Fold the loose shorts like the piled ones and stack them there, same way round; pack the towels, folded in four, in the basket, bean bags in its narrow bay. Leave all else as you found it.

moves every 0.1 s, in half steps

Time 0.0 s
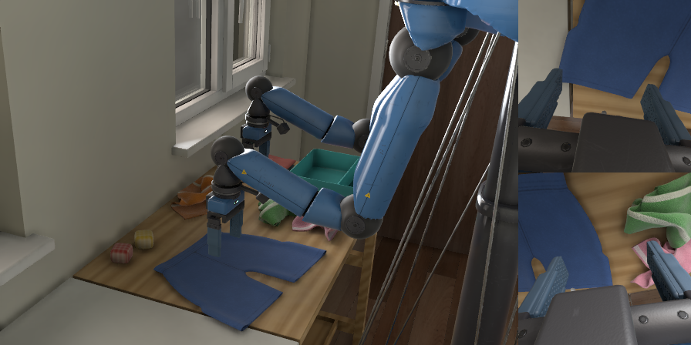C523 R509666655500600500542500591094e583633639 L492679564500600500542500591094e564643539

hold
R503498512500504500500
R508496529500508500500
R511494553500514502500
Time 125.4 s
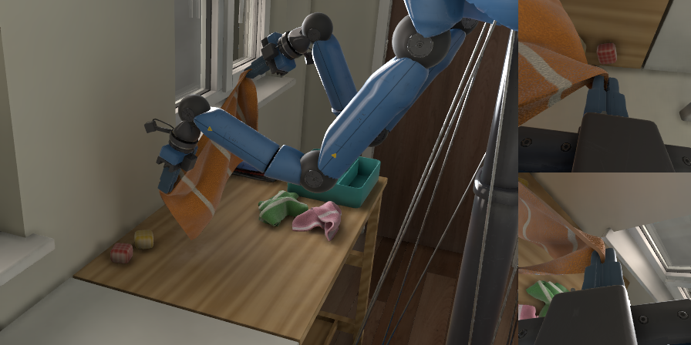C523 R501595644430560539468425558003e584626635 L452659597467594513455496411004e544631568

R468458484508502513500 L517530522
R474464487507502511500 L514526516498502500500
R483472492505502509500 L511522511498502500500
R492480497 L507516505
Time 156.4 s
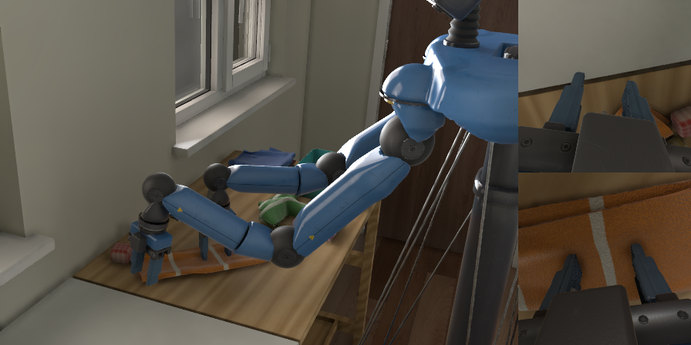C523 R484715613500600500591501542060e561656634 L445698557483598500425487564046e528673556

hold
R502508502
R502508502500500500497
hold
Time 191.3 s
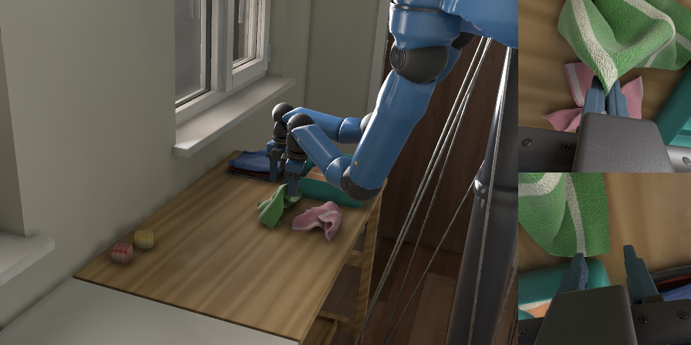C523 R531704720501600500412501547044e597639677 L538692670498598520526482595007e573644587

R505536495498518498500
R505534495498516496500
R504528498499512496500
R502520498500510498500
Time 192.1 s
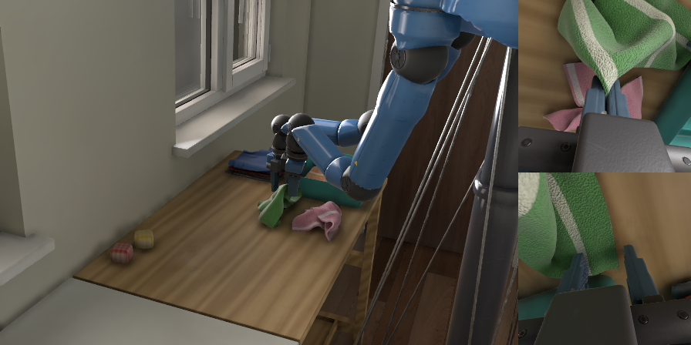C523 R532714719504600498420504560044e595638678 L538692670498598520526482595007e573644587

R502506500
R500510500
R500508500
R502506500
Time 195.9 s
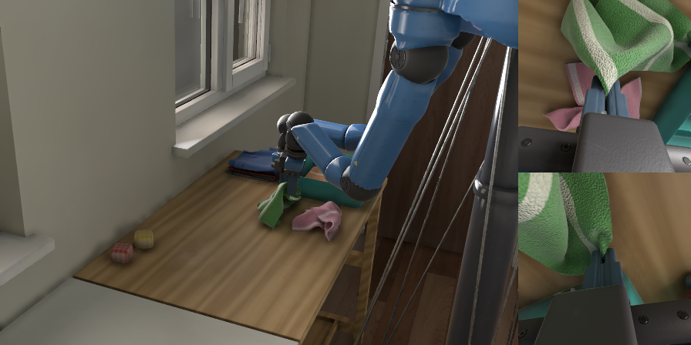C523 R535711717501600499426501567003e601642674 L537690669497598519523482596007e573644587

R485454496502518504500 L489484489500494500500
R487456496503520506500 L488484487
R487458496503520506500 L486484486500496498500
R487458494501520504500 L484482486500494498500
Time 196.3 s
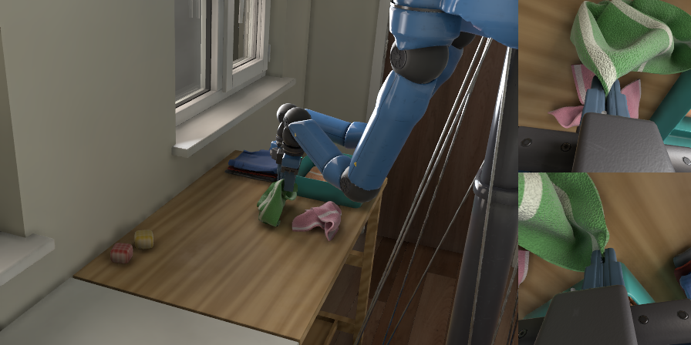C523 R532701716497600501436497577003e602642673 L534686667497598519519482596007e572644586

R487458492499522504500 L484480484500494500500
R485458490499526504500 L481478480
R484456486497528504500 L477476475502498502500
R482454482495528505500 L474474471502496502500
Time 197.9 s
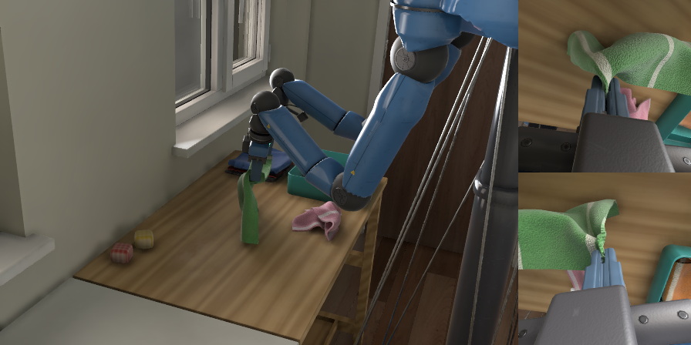C523 R517669695484599495513507599003e595640669 L508667638493597523511478597007e565645576

R487482461495524505500 L467488460503498506500
R489482459492524503500 L465488460503498506500
R490484457492526503500 L464488458503500506500
R490486455492526503500 L464490458503500506500
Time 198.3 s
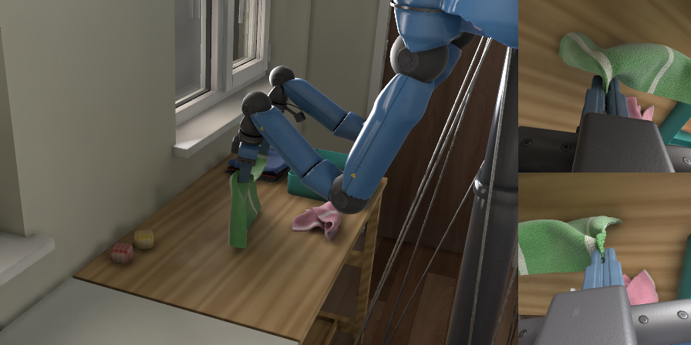C523 R514666687481598494528511595003e595641666 L501664630489596525511476596007e564646573

R490486453492524503500 L464490458503500506500
R492488453492524503500 L464490458
R491490449493526505500 L464492456501500504500
R491492449495526505500 L464494454501498504500
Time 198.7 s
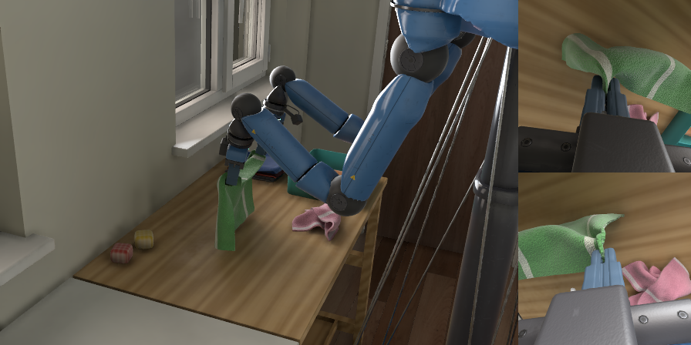C523 R512663677477597493546517587003e595641662 L493662620486595527512475596007e561646570

R491494449494524503500 L464494456501498504500
R494496456494518503500 L469496464
R496498470494514503500 L479498474
R498500486 L490498487
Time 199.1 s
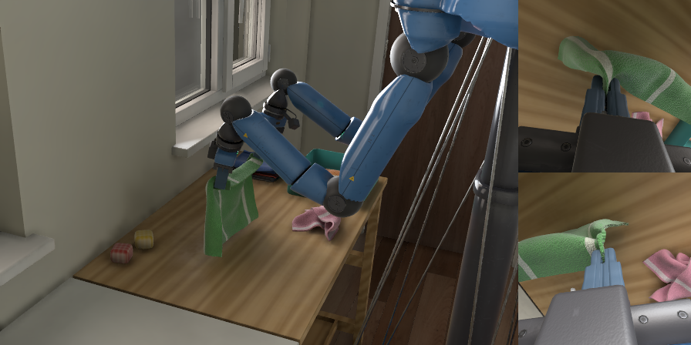C523 R511662666473596493559522577003e596642659 L485661611484595528512474596007e559645568

hold
R502498500
hold
hold
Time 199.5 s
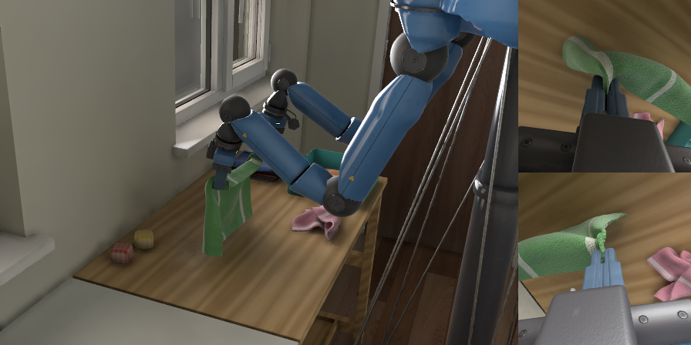C523 R511662665473596493560522577003e596642658 L485661611484595527512475596007e558645568

hold
R500490500e500490500 L500490500e500490500
R500474500e500474500 L500474500e500474500
R500458500500502500500e498462500 L500458500e500462500
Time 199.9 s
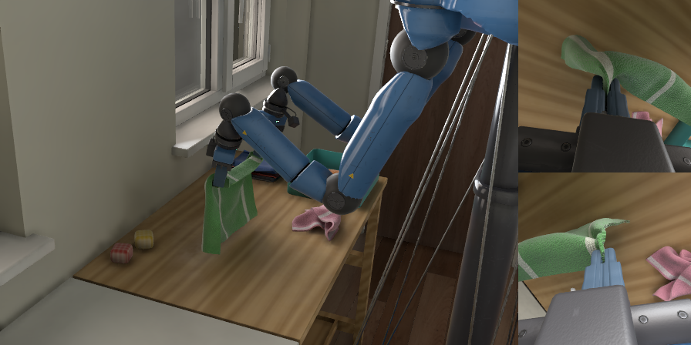C523 R510659665473596493560522577003e596640658 L485659611484595527512475596007e558642568

R502450500e496458501 L502450500e496458501
R502450500e496458501 L502450500e496458501
R500456500e498460500 L500456500e498460500
R500462500e500460500 L500460500e500460500
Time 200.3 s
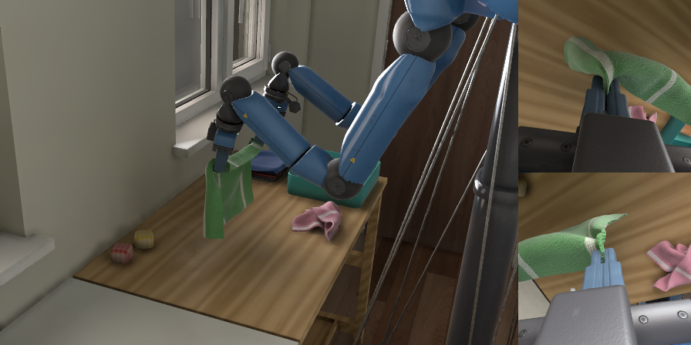C523 R511648665473596493560522577003e596630658 L485648611484595527512474596007e558633568

R500466500e502460500 L500464500e502460498
R500474500e506462499 L500474500e506462497
hold
hold
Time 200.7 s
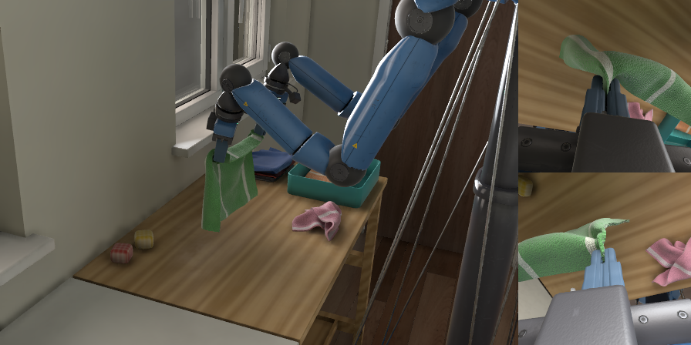C523 R510643665473596493560522577003e596623658 L485642611484595527512475596007e559626568

hold
hold
hold
hold
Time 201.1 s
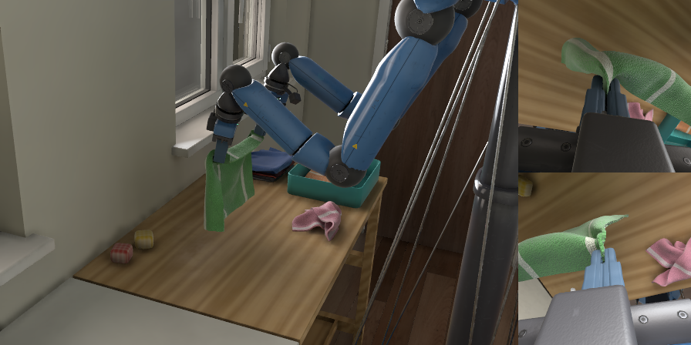C523 R510643665473596493560522577003e596624658 L485643611484595527512475596007e559626568

hold
hold
hold
L500498500
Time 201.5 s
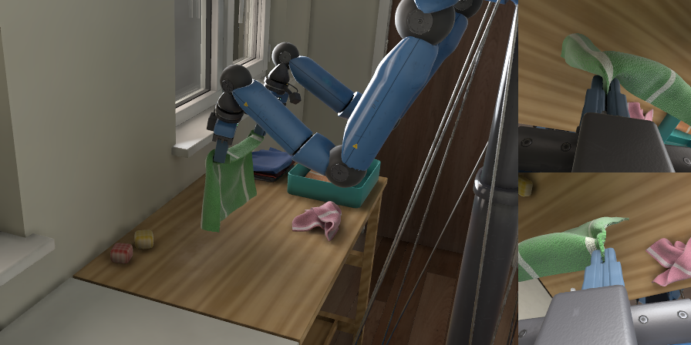C523 R511643665473596493560522577003e596624658 L485643611484595527512475596007e559626568

hold
hold
hold
hold
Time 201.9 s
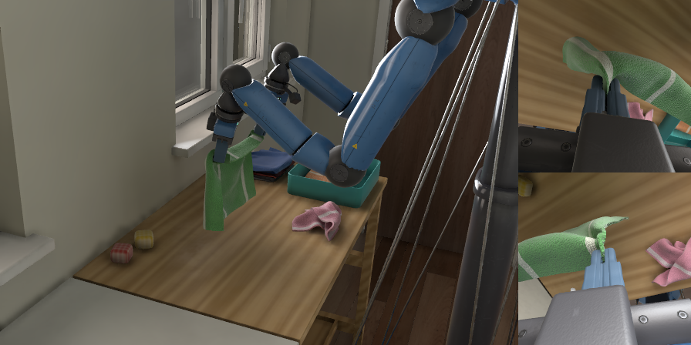C523 R510643665473596493560522577003e596624658 L485643611484595527512475596007e558626568

hold
hold
hold
hold
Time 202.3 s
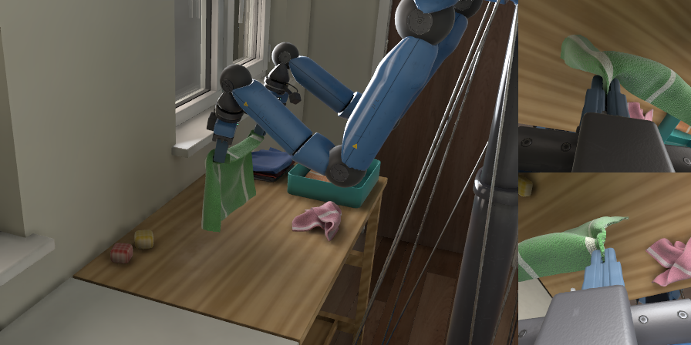C523 R511643665473596493560522577003e596624658 L485643611484595527512475596007e558626568

hold
hold
hold
hold
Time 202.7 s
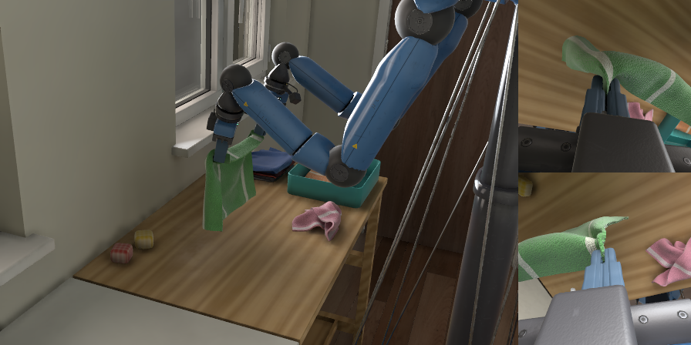C523 R511643665473596493560522577003e596624658 L485643611484595527512475596007e558626568

hold
hold
hold
hold
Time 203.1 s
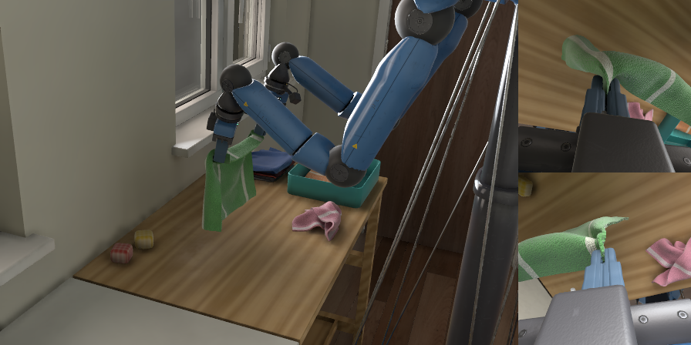C523 R511643665473596493560522577003e596624658 L485643611484595527512475596007e558626568

hold
hold
hold
hold
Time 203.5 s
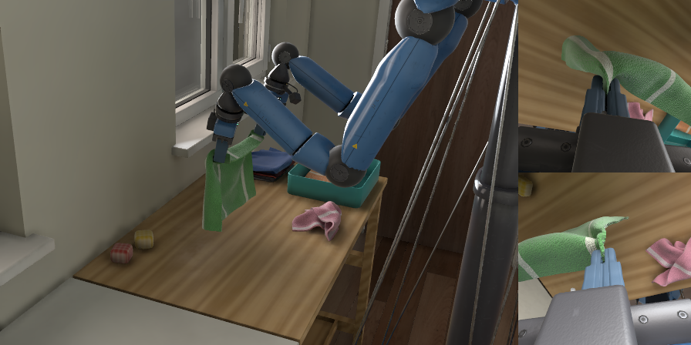C523 R511643665473596493560522577003e596624658 L485643611484595527512475596007e558626568

hold
hold
R510506497 L509510495500502500500
R521512493 L519522488500504500500
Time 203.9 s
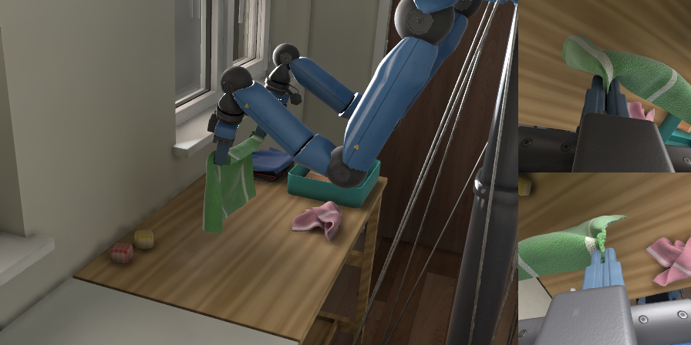C523 R512644665473596493560522577003e597624658 L486644610485595527513475596007e559627567

R531520490 L526532483498506500500
R537528489502500502500 L530538480496508501500
R533530490 L528542480496508501500
R525528491 L522542485498508500500
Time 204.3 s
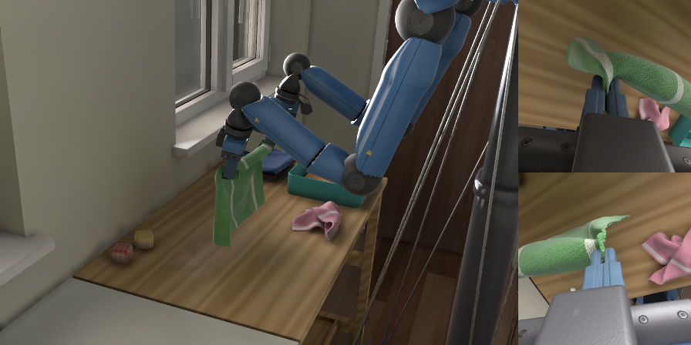C523 R519650663472596494560522577003e606627656 L492653606486596526519477595007e567629564

R513528494 L513540492498508498500
R504530498500498500500 L503538496498506498500
R500530500500496498500 L498534498498506500500
R498530502500496498500 L498532500
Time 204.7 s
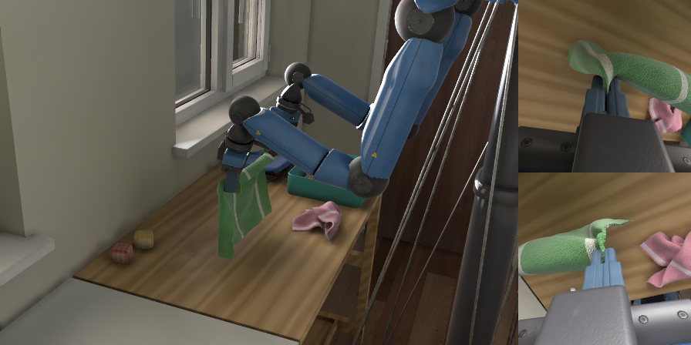C523 R520657662473596493558521578003e609629656 L493661605488596525523478595007e571630562

R496528502500496500500 L498530502498504500500
R498526502500496500500 L498530502498506500500
R496524502502496500500 L494526503
R492522503 L492524503500504500500
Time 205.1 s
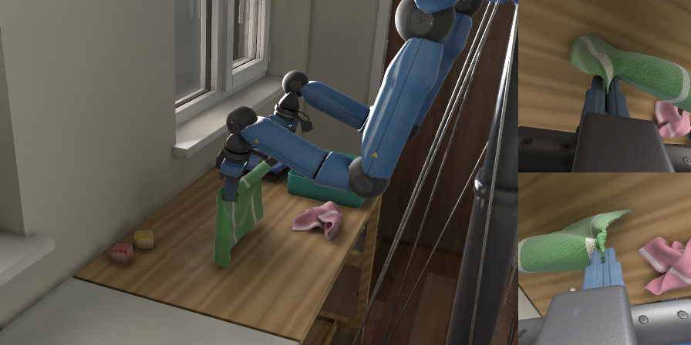C523 R519662663474596493556521580003e610629656 L492667606489596525526479594007e571630562

R487520506500498500500 L487520506
R481520508500496498500 L483518508498502500500
R479520511 L479516511498504500500
R477520513500498500500 L475518511
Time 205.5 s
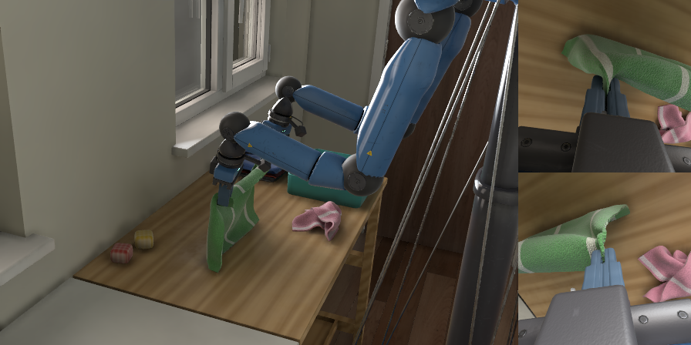C523 R515667664475597493555520581003e607628657 L489672608489596524528480594007e568629563

R475518513500498500500 L475518511500502500500
R477520511500498500500 L475518511500502500500
R475520511 L475518513500504500500
R473522513502498502500 L473518513500504502500
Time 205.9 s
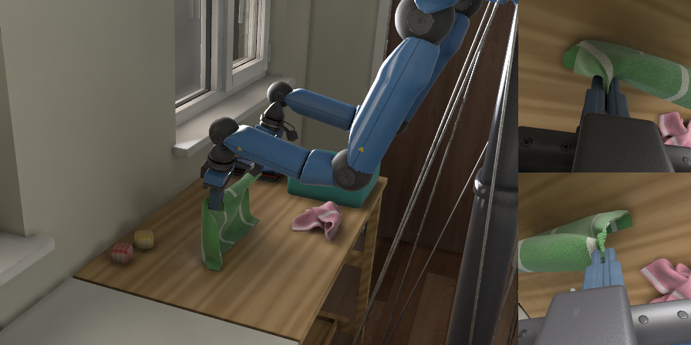C523 R510672667475597492553520582003e602626658 L483676610490597524530479593007e562628566

R471522514502496502500 L471520514
R471522514 L471520514500502502500
R471522514500498502500 L471518514
R471522514502498502500 L473520513501502504500
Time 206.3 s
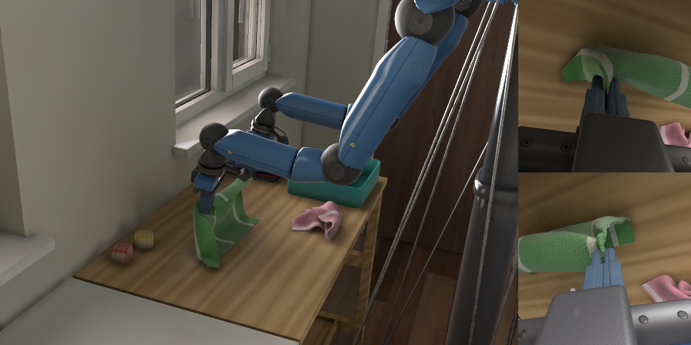C523 R503677670475596493552520583003e597624659 L477681613490596525531480593007e557626568

R473522513502498502500 L473518513
R475522511502498502500 L473518511500502502500
R473520511502498504500 L473516511500504502500
R473520513 L475518511501504504500
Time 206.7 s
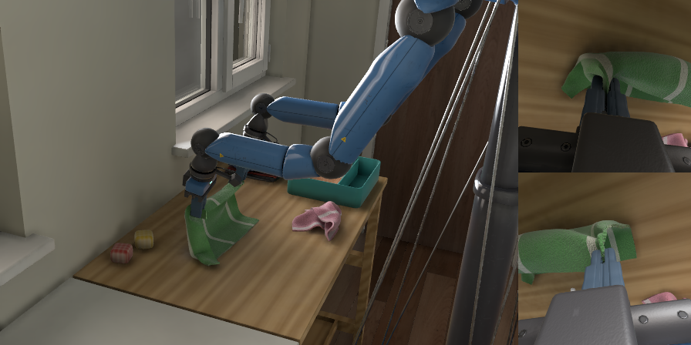C523 R496683673473596494550519584003e591621661 L470686616488596525534480592007e551623571

R475520513500498502500 L475518511
R475520511502496504500 L473516513501502504500
R475520511 L475516513501502504500
R477518511502498502500 L477516511501502504500
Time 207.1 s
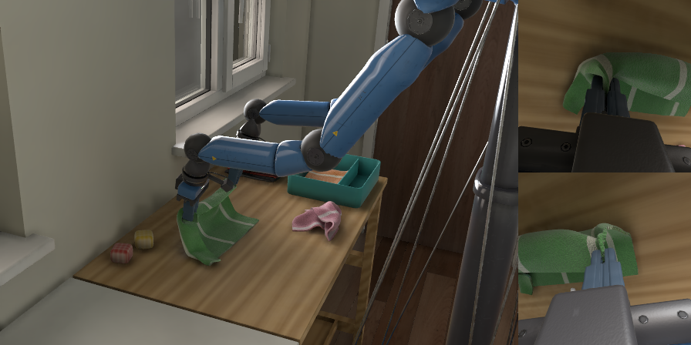C523 R491688676472596494548519586003e585617663 L464690619486596525535481591007e545620573

R483514508500498502500 L481512508
R487508506500498502500 L487508506
R492502503
L500500500
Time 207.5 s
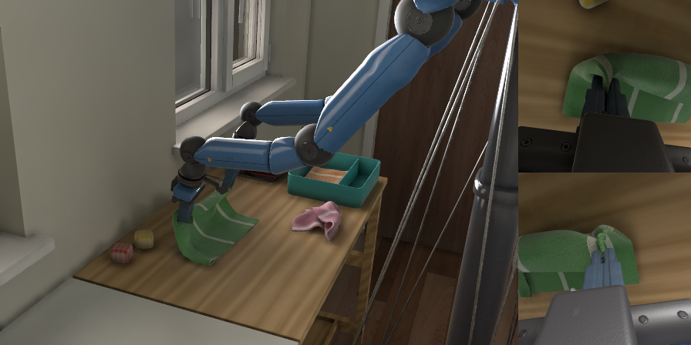C523 R488689677471596494547519586003e581614664 L462691620486596526536481591007e542617575

L502498500500502502500
hold
hold
R506494497500498500500 L506494497496502501500
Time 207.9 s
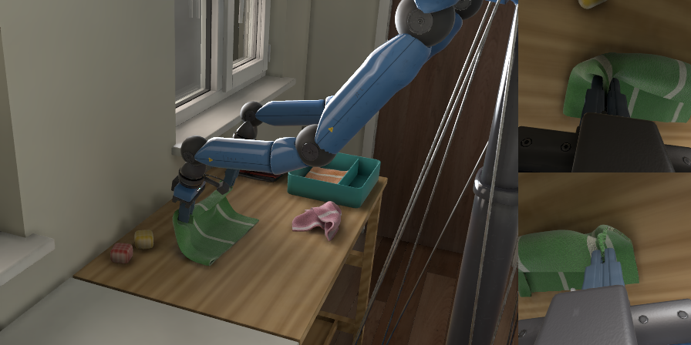C523 R488689677471596494547519586003e581614664 L462691620485596526537481591007e542617575

R513484494 L511486495490506503500
R521476491498498500500 L521476491485510506500
R527468489496498499500 L527466487481510508500
R529466486496496499500 L528466484479510509500
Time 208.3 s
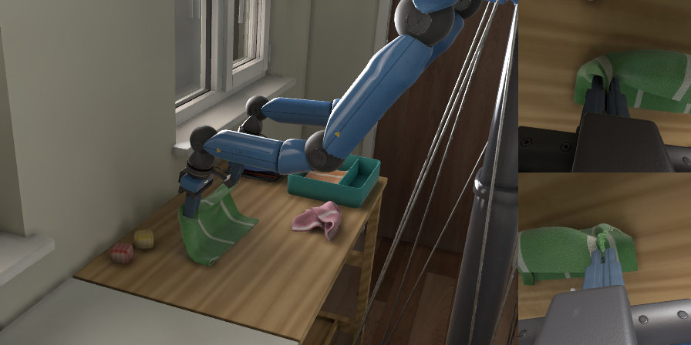C523 R492684675471596493546521586003e587618663 L466686618483597517543492590007e548621574

R529468486496496499500 L529468486477512507500
R527470487 L527470487477512507500
R527470489498498498500 L527470487479514507500
R529470486496498499500 L529470486479514507500
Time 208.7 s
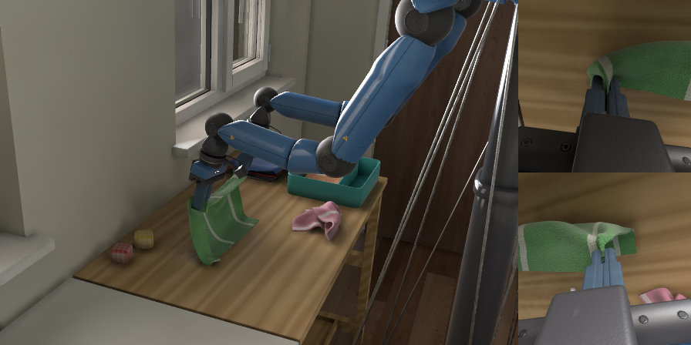C523 R499677672473596490545522587003e593622661 L473679615477597501552511585007e554623574

R530468486496498501500 L530470486477514507500
R532470486496498501500 L530470486477514507500
R530470486496498501500 L530472484476514505500
R529470486496496501500 L528472484476514505500
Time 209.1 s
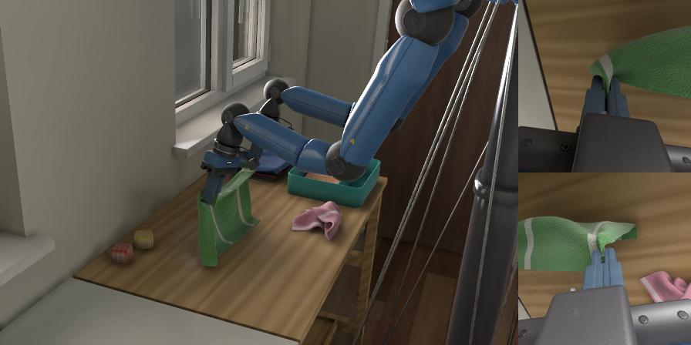C523 R505670669472595487544525586003e599625660 L479673612473595488559526577007e560626574

R527474487 L527474487479514507500
R523474487498498500500 L523476487478514505500
R521476489496498501500 L521478487478514503500
R519476492496498502500 L519476490480512503500
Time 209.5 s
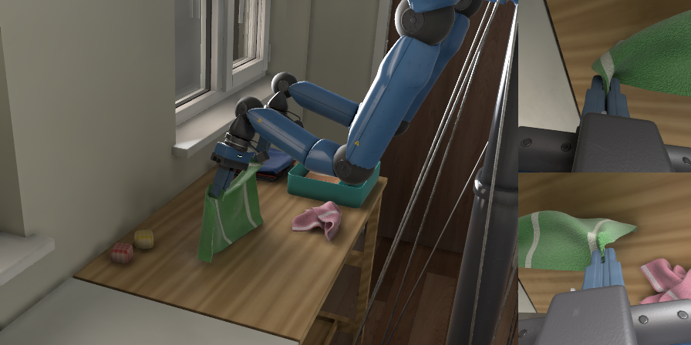C523 R511664666472595484542527587003e603626659 L484667609467591475566541563007e565627574

R519478492496498502500 L519478490482510502500
R517480492498498502500 L517478490482510502500
R515480492498498502500 L515480490482510500500
R515480492498498502500 L513482492482510500500
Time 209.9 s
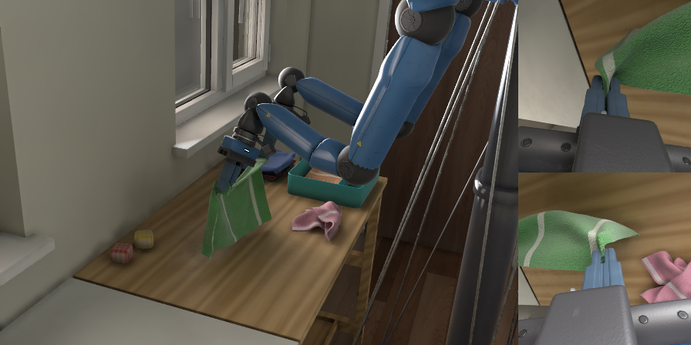C523 R515660664470594482541529587003e607628658 L488662607464587466570549552007e567628574

R513482494496498502500 L511482495482510502500
R510486497 L509486495486508502500
R506490497498498502500 L505490495490504499500
L504494498494502501500
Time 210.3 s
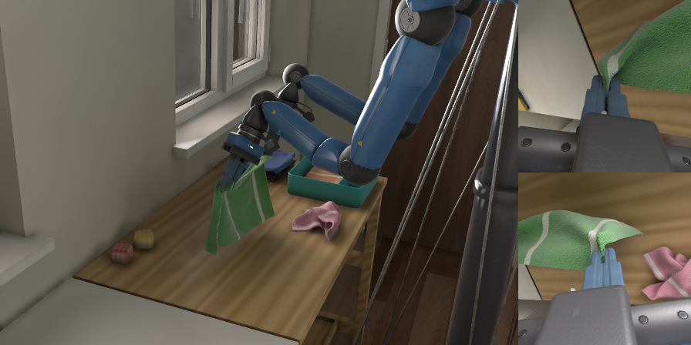C523 R517657664469593481539531587003e609628658 L490660606462583460572554544007e568628575

L500498500
hold
hold
hold
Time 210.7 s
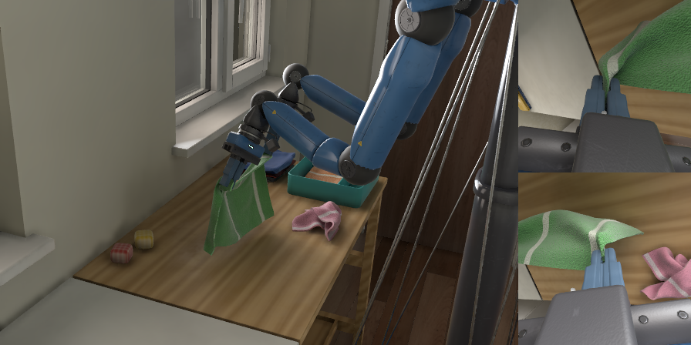C523 R517657664469593481539531587003e609628658 L490660606461583460572555543007e568628575

hold
hold
hold
hold
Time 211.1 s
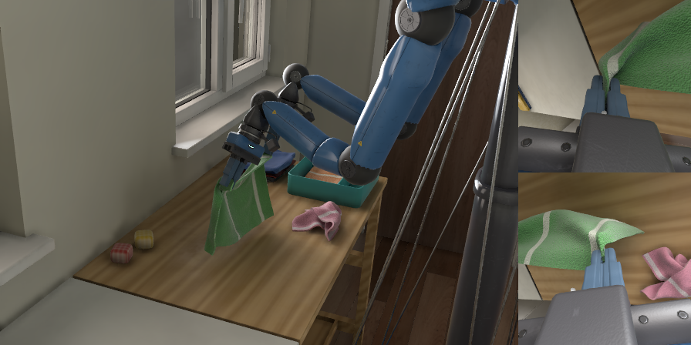C523 R517657664469593481539531587003e609628658 L490659606461583460572555543007e568628575

hold
hold
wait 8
R499498490 L499500492498502498500
R495498480 L496502482498506496500
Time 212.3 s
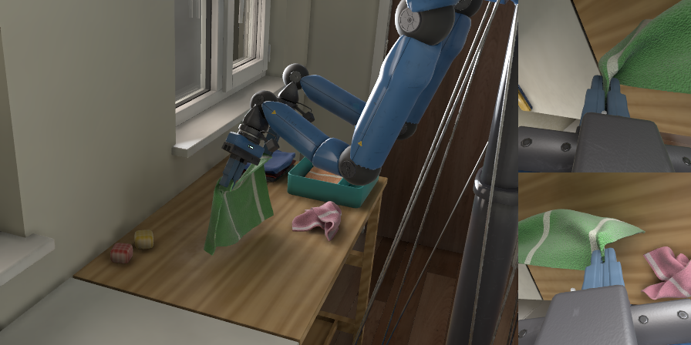C523 R516657662469593481539531587003e609628658 L489660605461583460573554541007e568628575

R493500473 L493506475498508496500
R490500469 L493508473496510497500
R491500473 L495512476493512495500
R493502479 L495516480493512495500
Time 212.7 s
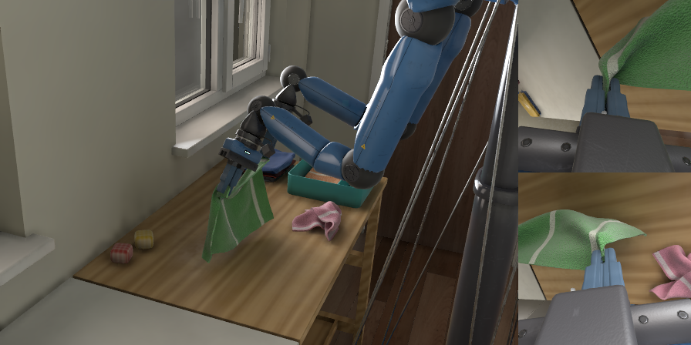C523 R515657657469593481539531587003e608628657 L488662600461583460577553535007e569629572

R497504488 L497520490496510497500
R499506496 L500524498498506496500
R502512500 L502530502498504498500
R502516502 L502534504
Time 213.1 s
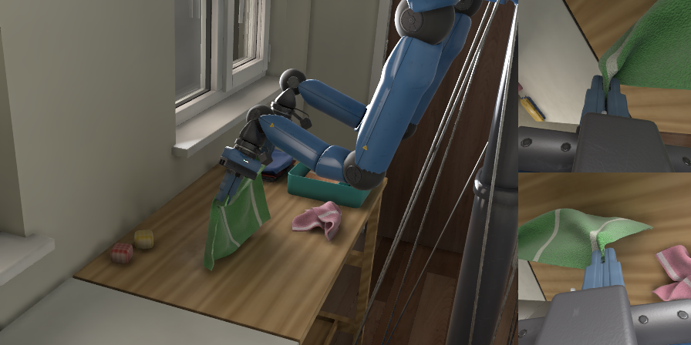C523 R514659655469593481539531587003e608628656 L488667599461583460580552530007e570629571

R503518506 L503530508
R503518508 L503522510
R502516514 L504516514
R503514520 L503512520
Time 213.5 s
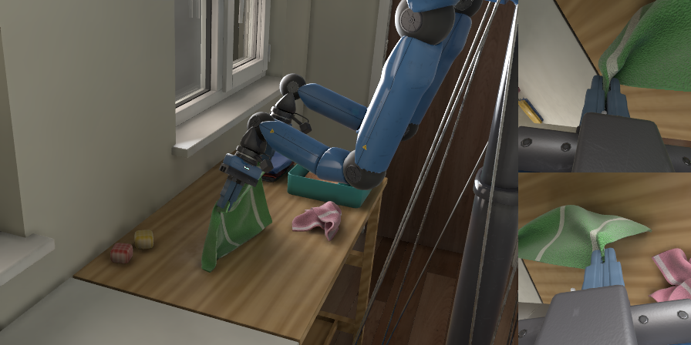C523 R514663657469593481539531587003e609628656 L488673601461583460580552529007e570629571

R501512524 L499508524
R499512524 L497506525
R497514525 L497508525
R495514525 L497510523
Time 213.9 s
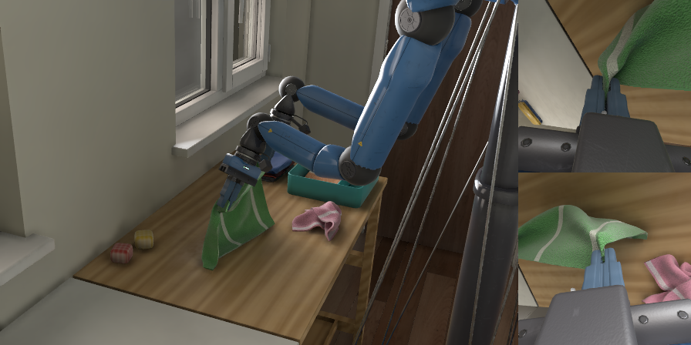C523 R514667663469593480539531587003e609628658 L488675607461583460580552529007e568628574

R493516525 L493510523
R491516527 L491512525
R487518528 L491512527
R487518528 L489510526
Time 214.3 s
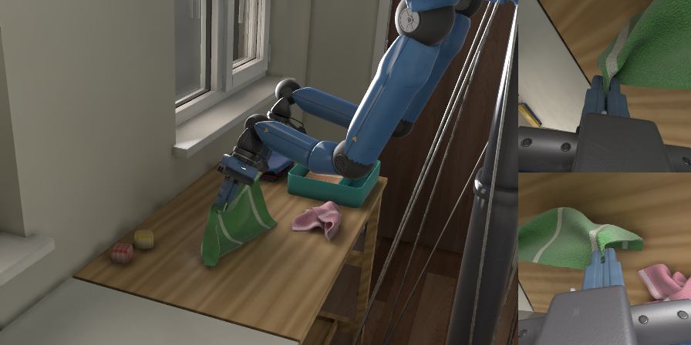C523 R512670668469593480539531587003e607627660 L486677612461583460580552529007e565626579

R489514524 L491508521
R492510515 L494506515
R495504507 L497502506
hold
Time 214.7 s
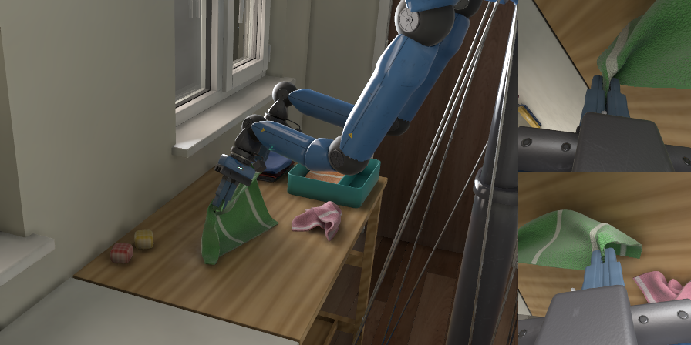C523 R510673672469593481539531587003e605627661 L484679615461583460580552529007e563624581

hold
R502498500
L500500500
hold
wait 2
